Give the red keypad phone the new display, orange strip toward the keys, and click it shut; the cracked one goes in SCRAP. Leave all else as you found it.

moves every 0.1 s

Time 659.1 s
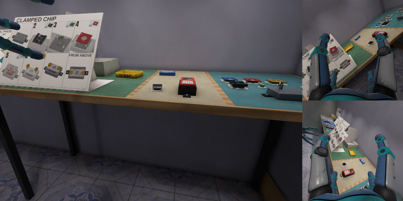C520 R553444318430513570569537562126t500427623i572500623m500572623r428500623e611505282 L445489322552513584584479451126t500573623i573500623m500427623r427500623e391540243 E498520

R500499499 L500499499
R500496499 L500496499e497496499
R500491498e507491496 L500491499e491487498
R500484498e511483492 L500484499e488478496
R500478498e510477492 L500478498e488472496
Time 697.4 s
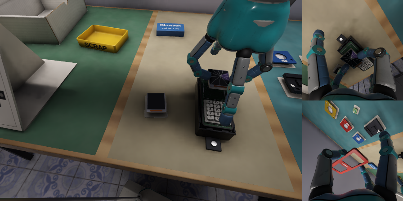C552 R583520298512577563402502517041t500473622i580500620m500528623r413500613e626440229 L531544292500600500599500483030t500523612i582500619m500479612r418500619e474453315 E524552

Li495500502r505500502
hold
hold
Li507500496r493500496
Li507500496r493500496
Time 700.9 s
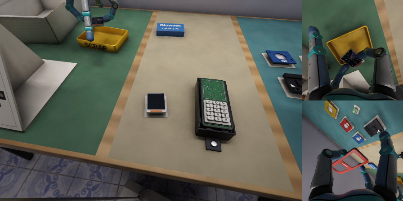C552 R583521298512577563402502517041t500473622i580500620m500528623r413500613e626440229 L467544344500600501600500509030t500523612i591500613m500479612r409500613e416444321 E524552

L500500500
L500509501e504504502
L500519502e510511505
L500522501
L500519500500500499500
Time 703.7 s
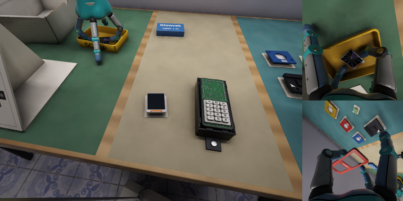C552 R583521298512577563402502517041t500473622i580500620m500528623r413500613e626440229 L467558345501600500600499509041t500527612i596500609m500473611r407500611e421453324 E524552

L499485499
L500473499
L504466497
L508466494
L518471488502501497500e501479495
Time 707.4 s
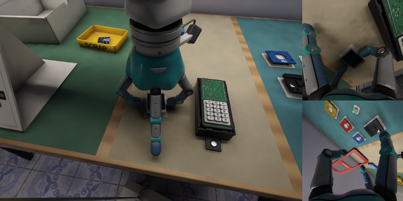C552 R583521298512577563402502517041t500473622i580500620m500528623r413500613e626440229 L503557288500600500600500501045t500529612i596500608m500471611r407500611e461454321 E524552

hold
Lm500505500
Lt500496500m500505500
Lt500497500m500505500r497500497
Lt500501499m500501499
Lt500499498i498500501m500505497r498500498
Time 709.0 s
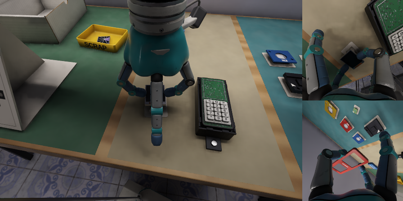C552 R583520298512577563402502517041t500473622i580500620m500528623r413500613e626440228 L504550288501600500600499501030t500522611i583500618m500478611r414500616e460449320 E524552

L499492499r505500503
L500497499i496500502r506500503
Li496500502r505500503
Li496500502r504500502
Li507500496r494500496
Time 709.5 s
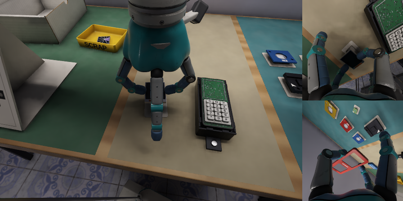C552 R583520298512577563402502517041t500473622i580500620m500528623r413500613e626440228 L503549288500600500600500501030t500522611i577500621m500478611r420500620e460447320 E524552

Li507500496
hold
Li507500496r493500496
Li507500496r494500495
Li506500496r494500496
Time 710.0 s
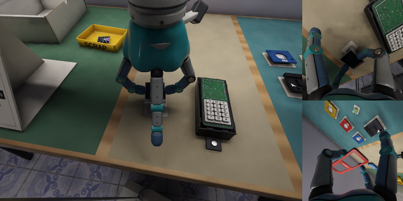C552 R583520298512577563402502517041t500473622i580500620m500528623r413500613e626440228 L503549288500600500600500501030t500522611i589500614m500478611r409500613e460447320 E524552

Li506500495
Li505500496
hold
hold
L507491500500502500500
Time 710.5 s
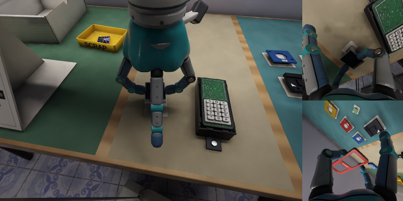C552 R583520298512577563402502517041t500473622i580500620m500528623r413500613e626440228 L504549288500600500600500500030t500522611i594500610m500478611r407500611e460447320 E524552

L516485502500503500500
L529488503500506500500
L539495505500508500500
L543498505500509500500
L541499505501508500500
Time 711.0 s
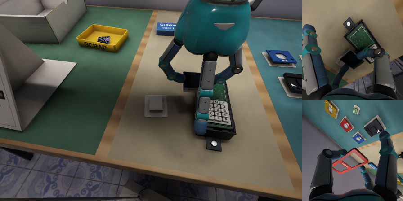C552 R583520298512577563402502517041t500473622i580500620m500528623r413500613e626440228 L522545290500600499599500487030t500522611i595500610m500478611r407500611e468448317 E524552

L532501503501506499500
L523503502500505499500
L512508501
L504511500
L500507500
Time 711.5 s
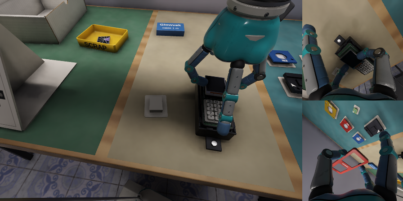C552 R583520298512577563402502517041t500473622i580500620m500528623r413500613e626440228 L531549291500600499598500482030t500522611i595500610m500478611r407500611e475454314 E524552

hold
hold
L500501500
L501503501501499500500
L501504500
L500503500
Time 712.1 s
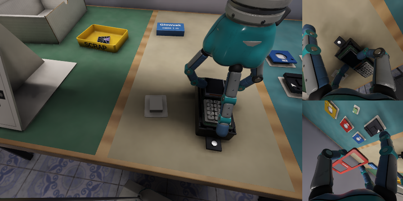C552 R583520298512577563402502517041t500473622i580500620m500528623r413500613e626440228 L531551292500600500598500482030t500522611i595500610m500478611r407500611e476455314 E524552

hold
L500499499
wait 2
Lt500496498i502500498m500506497r499500499
Lt500500499i499500500m500501500r499500500
Lt500502500i499500500m500498500
Lt500503500i500500501m500497500
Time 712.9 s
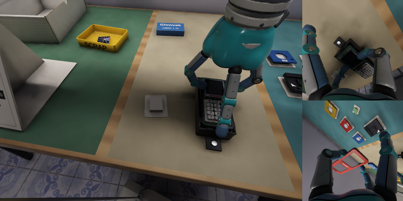C552 R583520298512577563402502517041t500473622i580500620m500528623r413500613e626440228 L531551292500600500598500482032t500523611i594500610m500477611r407500611e476456314 E524552

Lt500504500m500495500
Lt500506500i501500500m500494500
Lr498500499
Li501500499r498500498
Lr498500498
hold
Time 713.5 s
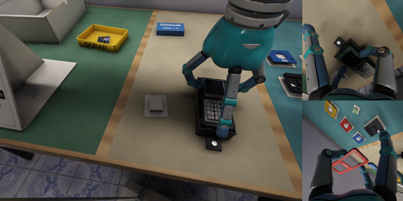C552 R583520298512577563402502517041t500473622i580500620m500528623r413500613e626440228 L531551292500600500598500482045t500529611i595500610m500471611r405500609e476456314 E524552

hold
Li502500498
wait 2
L499484500
L498469501e493476501
L494461504502500498500
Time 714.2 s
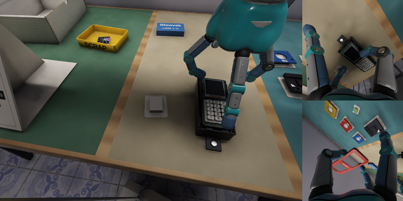C552 R583520298512577563402501517041t500473622i580500620m500528623r413500613e626440228 L531543292501600501598499482045t500529611i595500610m500471611r404500609e475451314 E524552

L489459507504500496500
L484456512507499495500
L480453515508499494500
L479451515508500493500
R497500500 L479451515509500493500
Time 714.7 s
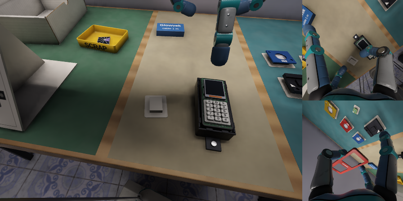C552 R583521298512577563402501517041t500473622i580500620m500528623r413500613e626440229 L521519300513598514598490482045t500529611i595500610m500471611r404500609e459431315 E524552

R489506505497499502500 L479452516509500494500e461465493
R479512509494499503500 L479453516509500494500e459469491
R466513501494498504500 L479452516509500493500e456474490
R457510490495498505500 L479452516508500493500e455478488
R455509482496498505500 L479452516508500494500
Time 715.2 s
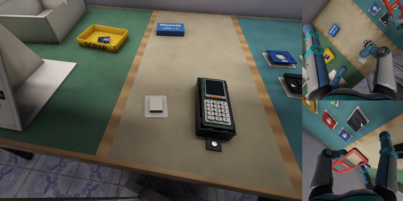C552 R567527298505583556401496515041t500473622i580500620m500528623r413500613e620443239 L510493310525592530596480480045t500529611i595500610m500471611r404500609e436415310 E524552

R456510478495498504500 L479452516509500494500
R457512478491499503500 L479452516509500493500
R458514478487500501500 L479453516509500493500
R458515479486500500500 L479453516509500493500e460496482
R458517479486500499500 L480455515508499493500e463498482
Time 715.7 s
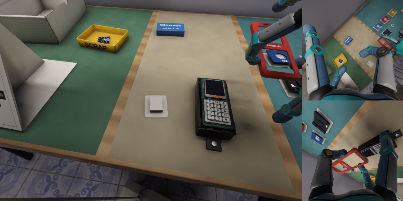C552 R544535286502592538401496515041t500473622i580500620m500528623r413500613e607448253 L500468319537582545593471476045t500529611i595500610m500471611r404500609e411411302 E524552

R460517479487500499500 L484463512507499495500
R464517481488500500500 L488472509505500497500
R474517486491500500500 L494484505503500498500
R484517492495500500500
R492518496498500500500
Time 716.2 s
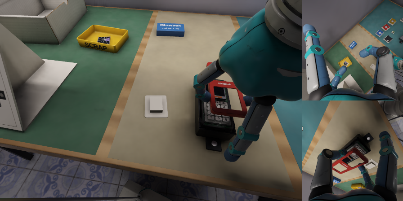C552 R529545278503597522401500515041t500473622i580500620m500528623r413500613e591456263 L495458323540577550591468474045t500529611i595500610m500471611r404500609e402411297 E524552

R497518498
R500511499
hold
hold
hold
R500501500500501500500e497499501
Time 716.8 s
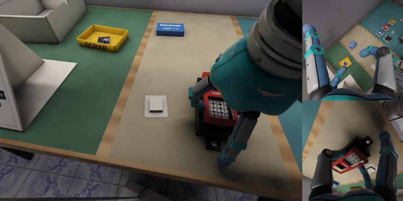C552 R529549278503597522401499515041t500473622i580500620m500528623r413500613e590460263 L495458323540577550591469474045t500529611i595500610m500471611r404500609e402411297 E524552

R499503501
R499503501501501500500
R500503500
R500503499
R500502499
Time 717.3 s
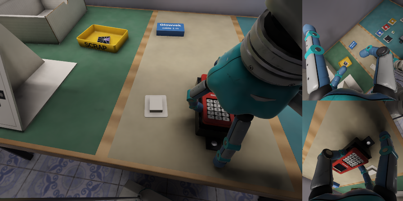C552 R529551278503597523401499516041t500473622i580500620m500528622r413500613e589461264 L495458323540577550591469474045t500529611i595500610m500471611r404500609e402411297 E524552

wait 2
Rt500514494m500477490r497500499
Rt500499500m500499500r501500500
Rt500499500m500501500r501500500
Rt500498500m500503500
Rt500498499m500504500
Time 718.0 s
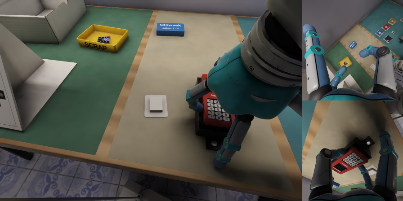C552 R529551278503597523401499516046t500470622i580500620m500529622r414500614e589461264 L495458323540577550591469474045t500529611i595500610m500471611r404500609e402411297 E524552

Rt500498500i501500499m500505501r499500500
Rt500497500i506500497m500506501r498500500
Rt500498501i509500495r495500498
Rt500498501i510500493m500502500r494500497
Rt500498501i509500494r493500496
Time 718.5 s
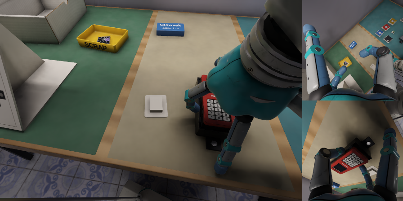C552 R529552278503597523401499516055t500466623i589500614m500535623r409500611e589461264 L495458323540577550591469474045t500529611i595500610m500471611r404500609e402411297 E524552

Ri507500494
Ri506500495r499500500
R500499500r499500499
R500497500r499500499
R500493499
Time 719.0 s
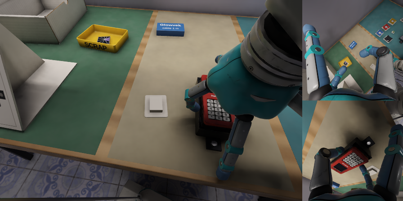C552 R529551278503597523401499516056t500465623i596500609m500535623r405500609e589461264 L495458323540577550591469474045t500529611i595500610m500471611r404500609e402411297 E524552

R499489499
R499486500
R505486502501501500500
R515489507502501500500
R521492510502500499500
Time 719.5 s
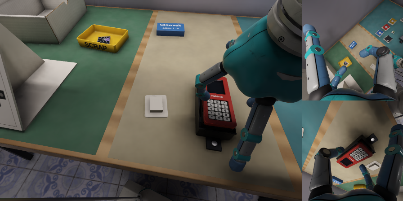C552 R533545280504597525401499517056t500465623i596500609m500535623r404500608e593457262 L495458323540577550591469474045t500529611i595500610m500471611r404500609e402411297 E524552

R522492510503500499500
R515494508502501499500
R507497503
hold
hold
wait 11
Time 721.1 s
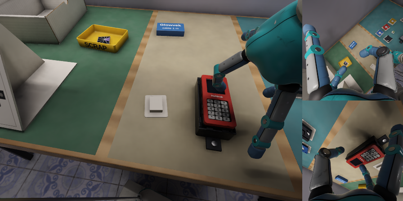C552 R539544283505596527402500518056t500465623i596500609m500535623r404500608e597454260 L495458323540577550591469474045t500529611i595500610m500471611r404500609e402411297 E524552

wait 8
R500501500
R500504500
R499506499
R499505499
R500503499
